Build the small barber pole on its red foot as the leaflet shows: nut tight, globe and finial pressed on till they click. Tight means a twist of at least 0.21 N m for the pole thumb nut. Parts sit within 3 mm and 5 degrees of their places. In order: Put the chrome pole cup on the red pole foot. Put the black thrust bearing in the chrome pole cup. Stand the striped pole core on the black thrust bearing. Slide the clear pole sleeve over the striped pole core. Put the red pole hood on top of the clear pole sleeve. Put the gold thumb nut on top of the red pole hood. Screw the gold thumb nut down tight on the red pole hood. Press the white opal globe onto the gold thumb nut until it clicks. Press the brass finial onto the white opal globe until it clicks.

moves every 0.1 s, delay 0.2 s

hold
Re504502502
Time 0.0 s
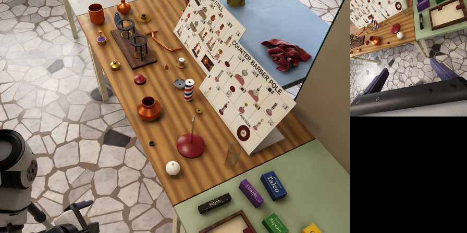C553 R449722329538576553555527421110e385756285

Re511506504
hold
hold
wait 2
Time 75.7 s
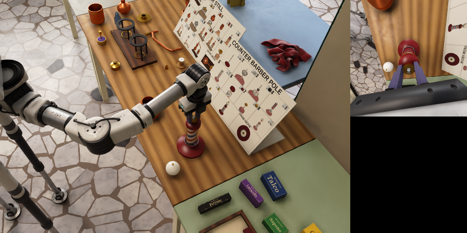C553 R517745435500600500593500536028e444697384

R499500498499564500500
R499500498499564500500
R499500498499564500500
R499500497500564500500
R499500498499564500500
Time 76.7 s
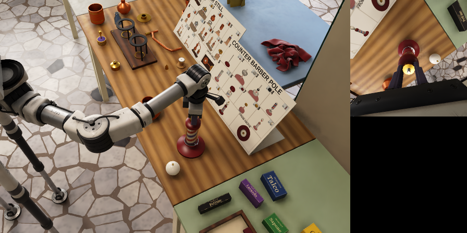C553 R518745434500600500472500404028e443694384

R498500499500564501500
R498500500500564500500
R498500500500564500500
R498500500500563500500
R499500500500563500500
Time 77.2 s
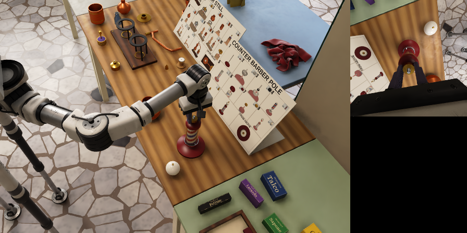C553 R517745434500600500402500482028e443692384

R499500500500560500515e499497500
R499500500500540500513
R500500500500517500500
hold
hold
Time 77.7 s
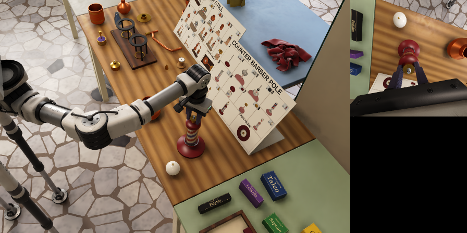C553 R517745434499600500419500558043e443690384

hold
hold
hold
R499500500500476500500
R499500500500451500500
R500500500500438500500
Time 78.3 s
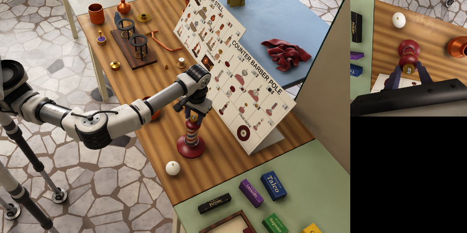C553 R517745434499600500413500549041e443690384

R501500500500437500500
R500500500500437500500
R500500500500437500500
R500500500500437500500
R500500500500437500500
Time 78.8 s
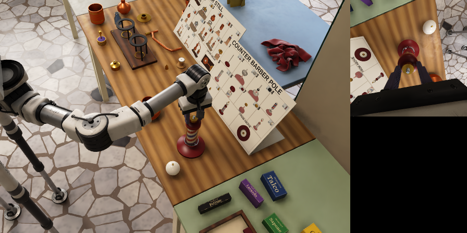C553 R517745434500600500417500444041e443692384

R500500500499438500500
R500500500499438500500
R500500500500437501500
R500500500500437501500
R500500500500437500500e502508500
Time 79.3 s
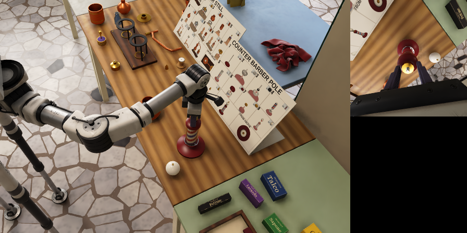C553 R517745434500600500512500401041e443694384

R500500501500437500500
R500501500500437500500
R500500500500437500500
R500500500500438500500
R500500500500438501500
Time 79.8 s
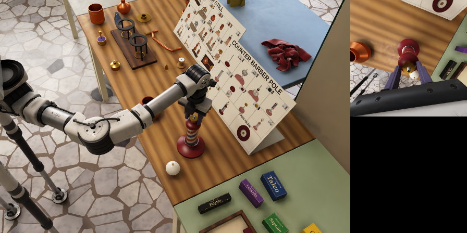C553 R517745434500600500594500467041e443697384

R500500500500437501500
R500500500500437500500
R500500500500437500500
R500500500500437500500
R500500500500437500500
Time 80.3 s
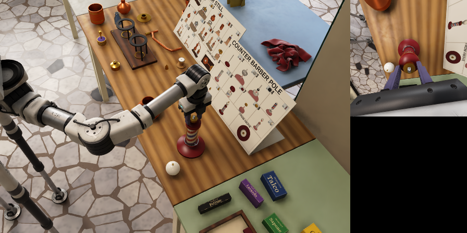C553 R517745434500600500572500570041e443697384

R500500500499437500500
R500500500499438500500
R500500500500441501460
R500500500500461501500
R500500500500483500500
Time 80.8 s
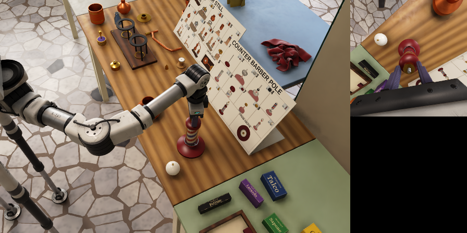C553 R517745434500600500471500596041e443698384

hold
hold
hold
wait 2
R500500500500525500500
R500500500500549500500
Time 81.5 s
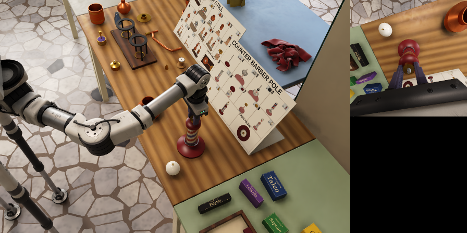C553 R517745434500600500457500590028e443698384

R500500500500562500500e501501501
R500500499500563500500
R500500499500563500500
R500500498500563500500
R500500498500563499500
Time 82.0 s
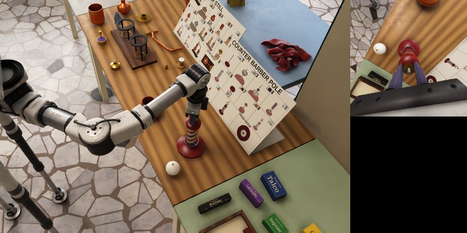C553 R517745435499600500543500591028e444698384

R500500498500563499500
R500500498500563500500
R500500498500563500500
R499500498499563500500
R499500498499563500500e499501499
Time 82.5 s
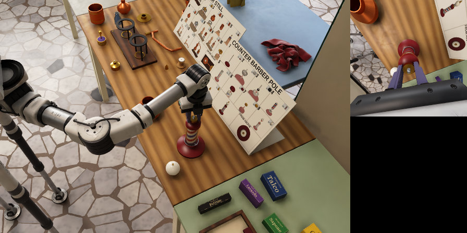C553 R517745435500600500600500503028e443696384

R499500498499563500500
R499500498500563500500
R499500498499563500500
R498500498499563500500
R498500499499563500500
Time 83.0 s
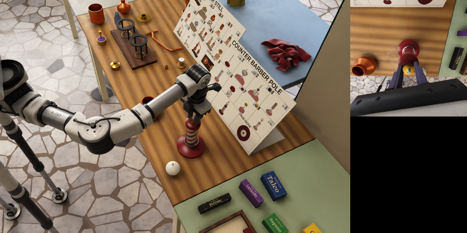C553 R517745435500600501547501412028e443696384

R498500499500563500500
R498500499500563500500
R498500499500563500500
R498500500500563501500
R499500500500562501500
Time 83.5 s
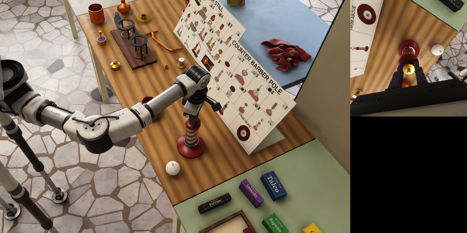C553 R517745434500600500442500419028e443694384

R499500500500562500500
R498500500500563500500
R498500500500563500500
R499500500500559500514e499497500
R499500500500539500513
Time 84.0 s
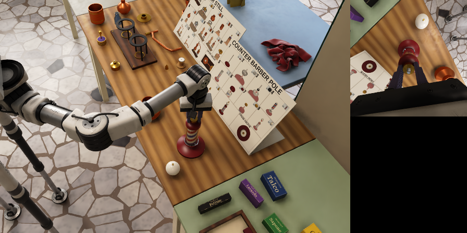C553 R517745434500600500401500516028e443691384

R499500500500517500500
hold
hold
hold
hold
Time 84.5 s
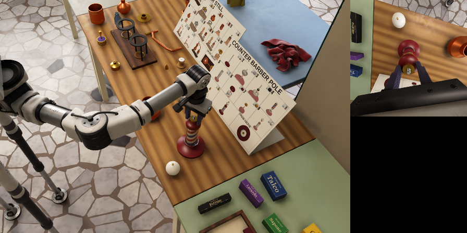C553 R517745434499600500419500558042e442691384

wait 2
R500500500500476500500
R500500500500451500500
R500500500500438500500
R501500500500437500500
R500500500500437500500
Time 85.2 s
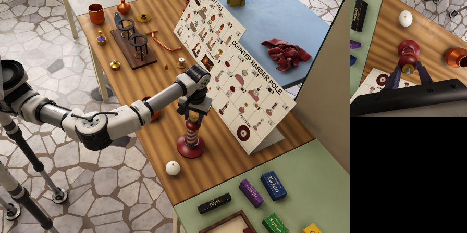C553 R517745434499600500402500519041e443692384

R500500501500437500500
R500500500500437500500
R500500500500437500500
R500500500499438500500
R500500500499438500500
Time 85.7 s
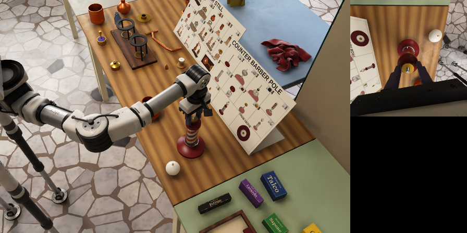C553 R517745434500600500440500420041e443694384

R500500501500437500500
R500500500500437501500
R500500500500437501500e502507501
R500500500500437500500
R500501500500437500500
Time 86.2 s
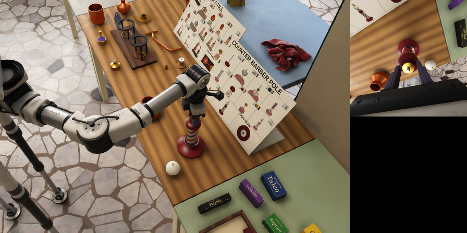C553 R517745434499600499544500410041e443696384

R500500500500437500500
R500500500500437500500
R500500500500438500500
R500500500500438501500
R500500500500437501500
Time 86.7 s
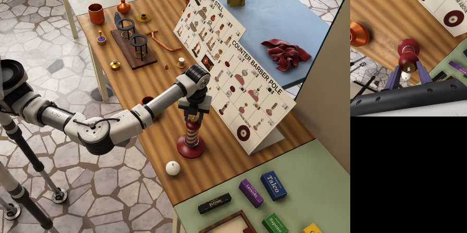C553 R517745434500600500600500500041e443697383

R500500500500437500500
R500500500500437500500
R500500500499437500500
R500500500499437500500
R500500500500437501500
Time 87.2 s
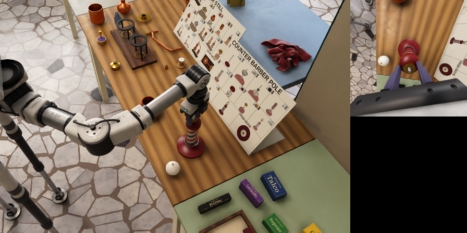C553 R517745434500600500545500589041e443698384

R500500500500441501460
R500500500500461500500
R500500500500484500500
R500500500500497500500
hold
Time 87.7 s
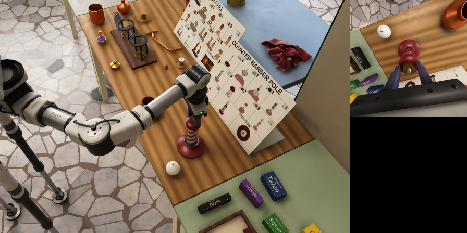C553 R517745434500600500458500591041e443698384

hold
hold
hold
hold
hold
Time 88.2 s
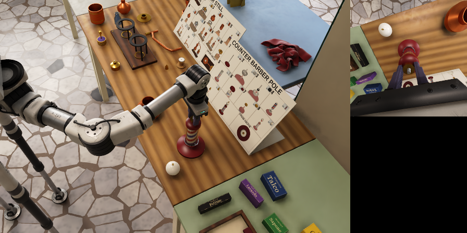C553 R517745434500600500458500591029e443698384

R500500500500525500500e500503500
R500500500500549500500
R500500500500562500500
R500500499500562500500
R500500499500563500500
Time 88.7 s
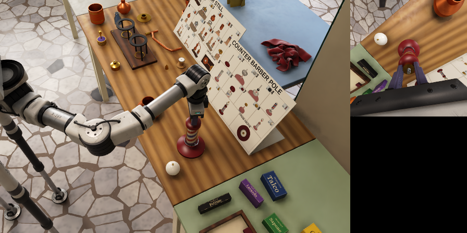C553 R517745434500600500511500599028e444698384

R500500499500563499500
R500500499500563499500
R500500498500563500500
R500500498500563500500
R499500498500563500500e500501499
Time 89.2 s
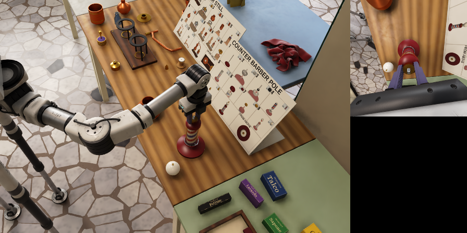C553 R517745435500600500594500535028e444697384

R499500498500563500500
R499500498500563500500
R499500498499563500500
R499500498499563500500
R498500498499563500500
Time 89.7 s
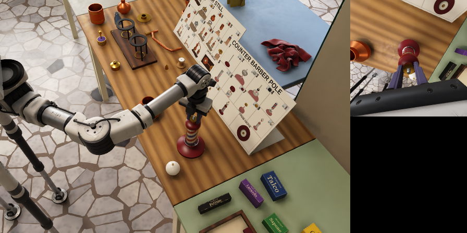C553 R517745435500600500573500432028e443697384

R498500498500563500500
R498500499500563500500
R498500499499563500500
R498500500499563500500
R498500500500563500500
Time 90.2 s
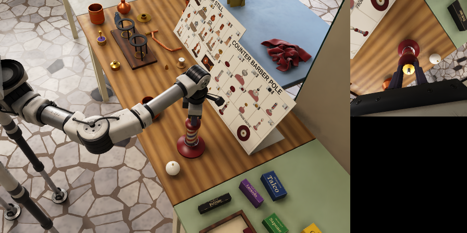C553 R517745434500600500472500404028e443694384

R498500500500563501500
R498500500500562500500e501500501
R498500500500562500500
R498500501501563500500
R499500501501563500500
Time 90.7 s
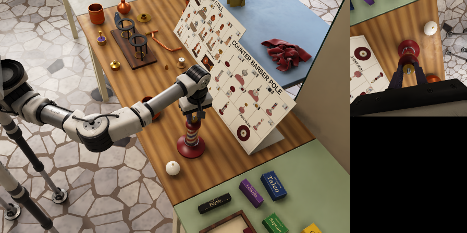C553 R517746434500600499402500482028e443693384

R499500501500559500515
R499500501500539500513
R499500501500517500500
hold
R500499500
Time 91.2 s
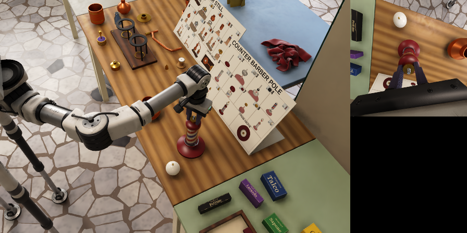C553 R517746434499600499419500558036e443691384

hold
hold
hold
hold
R500500500500475500500
R500500500500451500500
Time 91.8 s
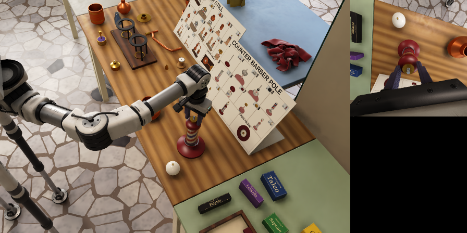C553 R517745434499600499419500558041e443691384

R500501500500438500500
R500501500500438500500
R500500500500437500500
R500500500500437500500
R500500500500437501500
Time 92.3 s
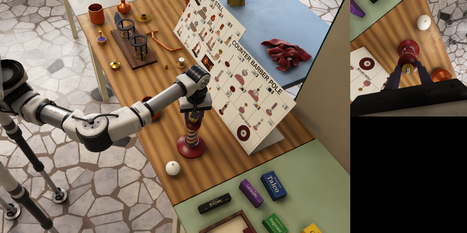C553 R517746434500600500407500464041e443693384

R500500500500437501500
R500500500500437500500
R500500500500437500500
R500500500500438500500
R500500501500438500500
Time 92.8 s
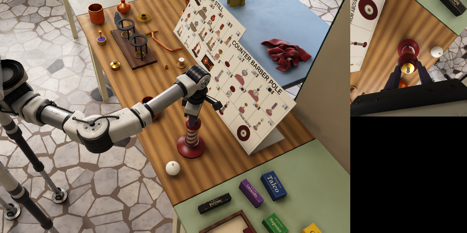C553 R517746434499600500491500400041e443695384

R500500500500437500500
R500500500500437500500
R500500500500437500500e501506500
R500500500500437500500
R500500500500437500500
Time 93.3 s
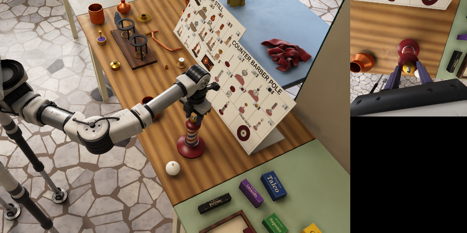C553 R517746434500600500585500447041e443696384

R500500500499438500500
R500500500499438500500
R500500500500437501500
R500500500500437501500
R500501500500437501500
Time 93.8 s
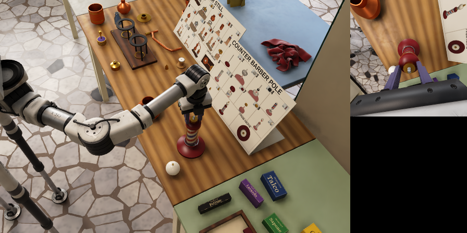C553 R517745434500600500585500552041e443697384

R500501500500437500500
R500500500500437500500
R500500500500437500500
R500500500499441500460
R500500500499461500500
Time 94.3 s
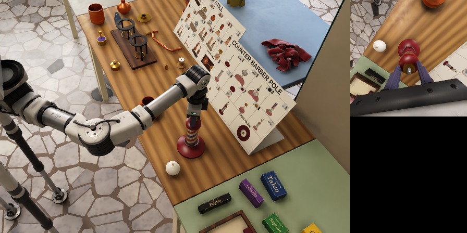C553 R517746434500600500491500600041e443698384

R500499500500484500500
R500500500500497501500
hold
R500500500500500500500
hold
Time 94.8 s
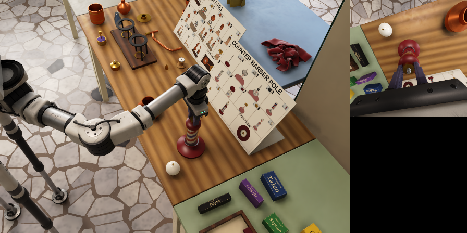C553 R517746434499600500457500590028e444698384

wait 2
R500500500500525500500
R500500500500549500500e500502500
R500500500500562499500
R500500500500562499500
R500500500500563499500
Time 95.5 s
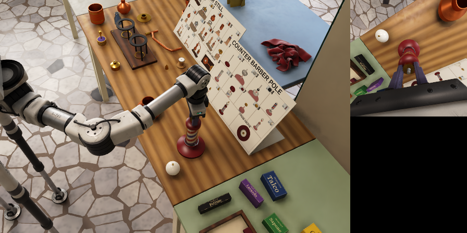C553 R517746434499600500499500600028e444699384

R500500499500563500500
R500500499500563500500
R500500499500563499500
R499500499500563499500
R499500498500563499500
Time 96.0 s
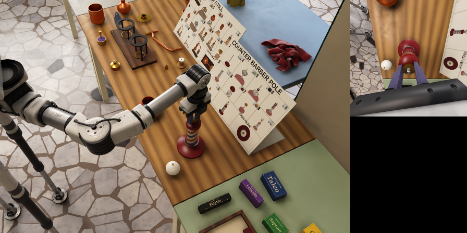C553 R517746435499600500589501545028e444697384

R499500498500563499500
R499500498500563500500e498501498
R499501499500563500500
R499501499500562500500
R499501499500562500500
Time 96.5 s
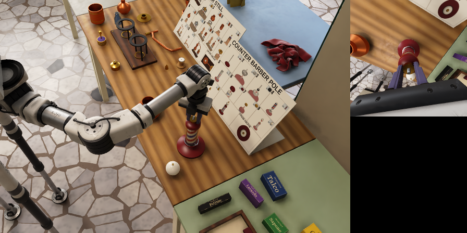C553 R517746434500600500580500440028e443697384

R498501499500563500500
R498501499500563500500
R498501499500563500500
R498501500500563501500
R498501500500560501500e500500500
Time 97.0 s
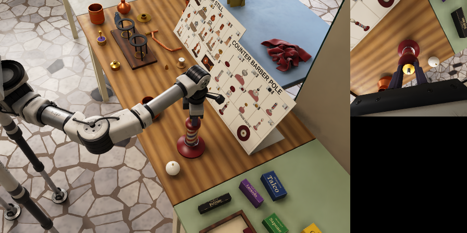C553 R517746434500600500483500401028e443695384

R498501500500549501500
R498500500500536500500
R498500501500525500500
R498500501500520500500
R498500501500516500500
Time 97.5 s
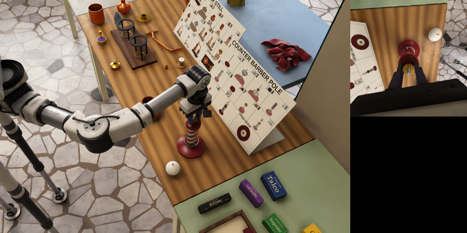C553 R517746434500600499415500448028e443694384

R498500501500513500500
hold
R499500501501503501500
hold
hold
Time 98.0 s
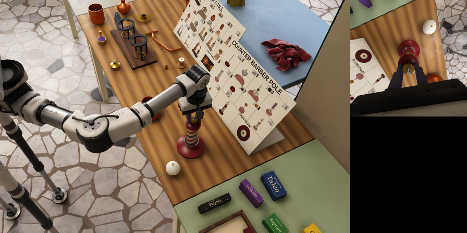C553 R517746434500600499406500467029e443694384

R499500501500515500500
R499500501500526500500
R499500500500522500500
hold
hold
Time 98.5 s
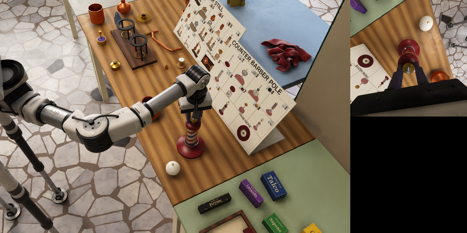C553 R517746435500600500401500488029e443693384

hold
R499500499500516501500
R499500499500529500500
R499500499500523500500
R499500499500510500500
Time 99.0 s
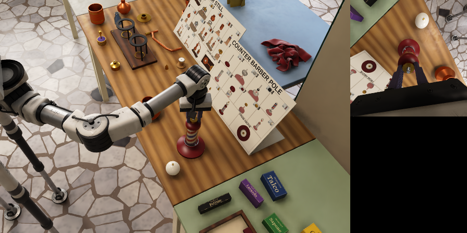C553 R517746434500600500400500506029e443693384

hold
hold
R499499499500501501517
R499498499
hold
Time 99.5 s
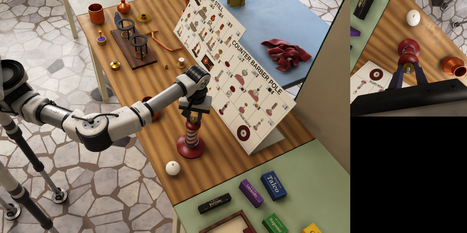C553 R517746434500600500402500520028e443692384

R499498499500500500500
hold
hold
hold
hold
